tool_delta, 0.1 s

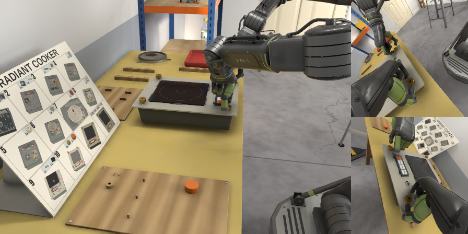R 198 433 1072, 1 100 1, -85 1 -53, 21, tips 17 22 106, 17 72 108, 6 43 73, -10 40 64, -21 39 58. L 155 431 864, 0 100 -2, -31 -2 -95, 20, tips 17 -22 106, 17 -72 107, 6 -44 74, -10 -42 63, -21 -39 58. Base. Camera 506, 0 47 88, 100 0 0

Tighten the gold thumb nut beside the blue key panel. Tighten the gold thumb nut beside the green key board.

R499502499499500469499t500500500i500499500m500500501r500500501l500500501 L499500500501500468501t500500500i500501500m500500500r500500501l500500501 B500500500
